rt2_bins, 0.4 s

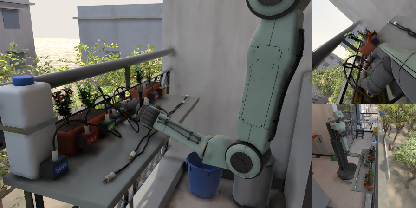R 694 -32 63, 97 22 -9, 22 -97 -8, 0, tips 23 42 129, 24 68 132, 8 54 76, -14 52 67. Base. Camera -155 613 371, 68 -68 -28, -70 -71 0

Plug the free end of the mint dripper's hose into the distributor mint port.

0 127 128 124 122 160 131 255 128 128 128 128 128 128 128 128 128 128 128 128 128 128 128
